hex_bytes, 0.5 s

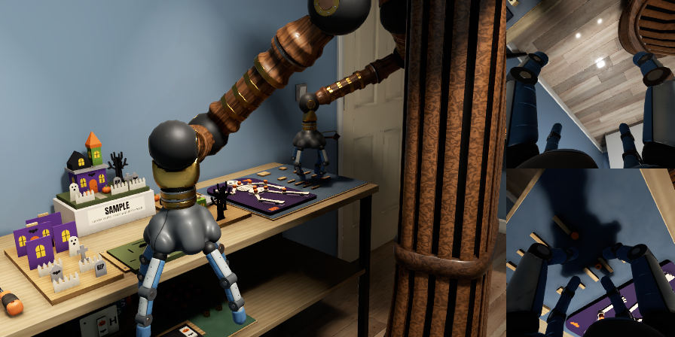R 209 504 1782, 0 100 0, -69 0 -72, 70, tips 0 -45 179, 45 0 179, 0 44 178, -44 0 179. L -135 432 730, 0 100 0, 53 0 85, 195, tips 0 110 179, 110 0 179, 0 -110 179, -110 0 179. Base. Camera 559, -1 26 97, 100 4 0

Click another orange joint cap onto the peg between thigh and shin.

7F37F68D08028017B0A4B800800800800800800800800800800800800800800800800800800000800800800800800800800800800800800800800800800
